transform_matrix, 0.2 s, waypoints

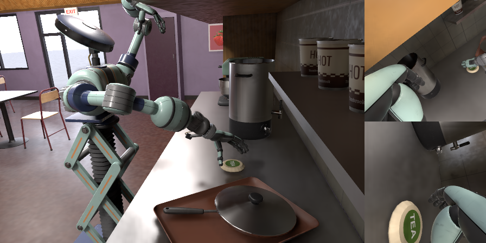R 702 -195 946, 47 -33 -82, 61 79 3, 96, tips 15 -22 118, 21 116 118, 4 116 119, -12 117 116. L 302 100 1458, 0 0 -100, -100 0 0, 96, tips 15 12 123, 21 -106 124, 4 -106 125, -13 -107 122. Camera 718 -1185 1431, -20 93 -31, 98 20 -5
right matrix: -0.638 0.610 0.469 0.702 0.517 0.791 -0.327 -0.195 -0.571 0.034 -0.820 0.946; gripper: 0.096; thumb: 0.015 -0.022 0.118; index: 0.021 0.116 0.118; middle: 0.004 0.116 0.119; ring: -0.012 0.117 0.116
left matrix: 0.002 -1.000 0.000 0.302 -1.000 -0.002 0.003 0.100 -0.003 0.000 -1.000 1.458; gripper: 0.096; thumb: 0.015 0.012 0.123; index: 0.021 -0.106 0.124; middle: 0.004 -0.106 0.125; ring: -0.013 -0.107 0.122

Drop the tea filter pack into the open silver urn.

right matrix: -0.637 0.611 0.469 0.701 0.519 0.791 -0.325 -0.195 -0.570 0.036 -0.821 0.941; thumb: 0.015 -0.025 0.115; index: 0.021 0.115 0.119; middle: 0.004 0.116 0.120; ring: -0.012 0.116 0.117
left matrix: 0.002 -1.000 0.001 0.302 -1.000 -0.002 0.002 0.100 -0.002 -0.001 -1.000 1.458
